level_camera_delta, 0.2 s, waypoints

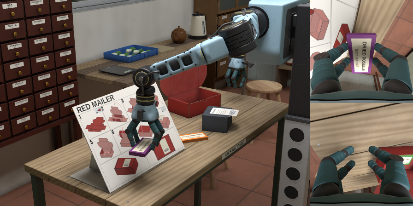R 386 633 2079, -8 99 -7, -73 -10 -68, 30, tips 18 -23 131, 19 23 131, -19 23 131, -19 -23 131. L -41 596 1315, -3 100 -8, 93 0 -36, 50, tips 18 33 131, 19 -33 131, -19 -33 131, -19 33 131. Base. Camera 739, 0 33 94, 100 1 0

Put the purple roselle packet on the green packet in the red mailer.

R500500500500500500501t500500500i500501500m500501500r500500500 L511438548500505500485t500493499i500510498m500510498r500491498 B500500500
